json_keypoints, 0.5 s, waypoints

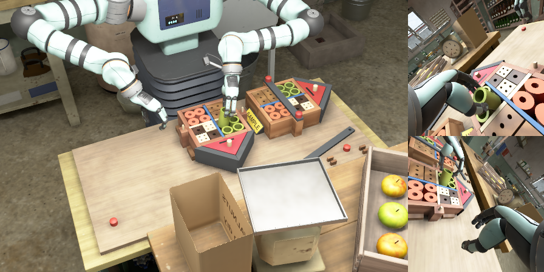R 455 -240 178, 0 0 -100, 77 64 0, 40, tips 13 13 105, 20 65 106, 5 65 106. L 450 -2 137, 2 -18 -98, -98 18 -5, 30, tips 13 -17 104, 20 -60 105, 5 -60 105. Base. Camera 1480 -457 1107, -68 25 -69, 38 93 -4
{"right": {"points": [454.4, -240.1, 298.3, 431.7, -258.7, 178.2, 477.6, -220.4, 178.4], "thumb": [13.1, 12.8, 105.0], "index": [19.7, 65.2, 105.7], "middle": [5.3, 65.1, 105.8]}, "left": {"points": [447.3, 19.4, 255.4, 425.1, 2.1, 136.1, 474.4, -6.9, 138.8], "thumb": [12.7, -17.2, 104.3], "index": [20.1, -60.3, 105.2], "middle": [5.3, -59.7, 104.9]}, "base": [0.0, 0.0, 0.000]}

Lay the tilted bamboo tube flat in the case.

{"right": {"points": [454.7, -239.9, 298.2, 431.3, -258.6, 178.2, 478.0, -220.5, 178.3], "thumb": [13.8, 12.1, 105.0], "index": [19.6, 65.0, 105.7], "middle": [5.3, 65.2, 105.9]}, "left": {"points": [447.0, -14.1, 226.4, 426.3, -9.5, 105.9, 473.3, -18.3, 107.0], "thumb": [12.7, -17.7, 104.3]}, "base": [0.0, 0.2, 0.000]}
